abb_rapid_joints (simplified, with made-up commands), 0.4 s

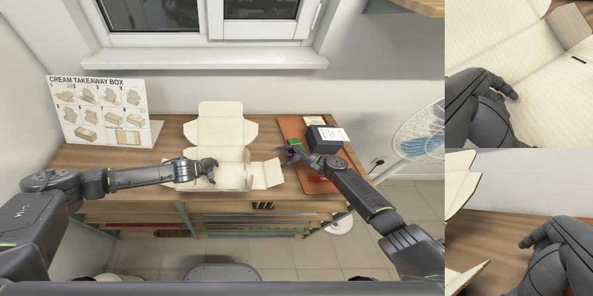R joints 20 42 -31 67 128 -36 -43, 560 -255 801, 13 75 -65, 96 7 27, 51, tips 13 -5 105, 13 80 106, 5 37 62, -8 34 55, -18 33 50. L joints 54 36 -93 99 22 -40 87, 485 28 783, -7 -37 -93, -98 18 0, 46, tips 15 0 104, 13 -81 105, 5 -36 62, -8 -34 56, -18 -33 50. Torso joints 741. Base. Head 0 52. Camera 126 -1 1405, 62 0 -78, 0 -100 0
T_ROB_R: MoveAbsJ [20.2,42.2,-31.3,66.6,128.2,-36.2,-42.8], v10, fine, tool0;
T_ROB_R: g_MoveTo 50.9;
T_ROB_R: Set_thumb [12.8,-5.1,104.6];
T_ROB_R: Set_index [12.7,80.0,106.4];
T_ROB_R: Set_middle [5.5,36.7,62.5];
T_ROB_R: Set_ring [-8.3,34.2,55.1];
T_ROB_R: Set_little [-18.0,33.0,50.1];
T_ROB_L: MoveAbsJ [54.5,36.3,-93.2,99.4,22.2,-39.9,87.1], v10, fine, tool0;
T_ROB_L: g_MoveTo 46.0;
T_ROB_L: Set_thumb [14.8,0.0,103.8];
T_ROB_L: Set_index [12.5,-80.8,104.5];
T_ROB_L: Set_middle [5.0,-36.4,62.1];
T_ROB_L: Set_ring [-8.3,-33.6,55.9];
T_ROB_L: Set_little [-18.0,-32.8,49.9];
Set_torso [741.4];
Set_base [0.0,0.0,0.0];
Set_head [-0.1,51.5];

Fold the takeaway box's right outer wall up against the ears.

T_ROB_R: MoveAbsJ [16.5,36.5,-30.0,70.9,129.7,-27.4,-47.5], v150, fine, tool0;
T_ROB_R: g_MoveTo 51.1;
T_ROB_R: Set_thumb [12.9,-5.2,104.5];
T_ROB_R: Set_index [13.1,83.3,105.8];
T_ROB_R: Set_middle [5.5,36.9,62.9];
T_ROB_R: Set_little [-17.9,33.1,50.0];
T_ROB_L: MoveAbsJ [53.6,35.7,-93.3,98.2,21.1,-39.4,87.3], v20, fine, tool0;
T_ROB_L: g_MoveTo 31.1;
T_ROB_L: Set_thumb [11.9,-8.8,103.9];
T_ROB_L: Set_index [11.5,-76.2,105.1];
T_ROB_L: Set_middle [5.0,-36.4,62.0];
T_ROB_L: Set_ring [-8.3,-34.4,55.3];
T_ROB_L: Set_little [-17.8,-32.8,49.9];
